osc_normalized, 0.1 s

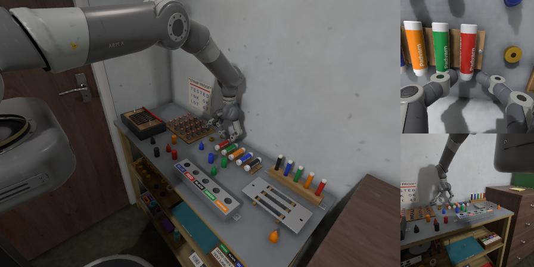R 775 50 52, -1 -9 -100, 4 100 -9, 28, tips 0 -27 176, 30 125 157, 0 24 178, -30 125 157. Base. Camera 145 -430 584, 57 61 -55, 74 -67 2

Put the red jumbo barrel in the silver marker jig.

[0.004, -0.001, -0.029, 0.000, 0.000, 0.000, 0.63, 0.000, 0.000, 0.000, 0.000, 0.000, 0.000, 0.000, 0.000, 0.000, 0.000, 0.000, 0.000, 0.000, 0.000, 0.000]
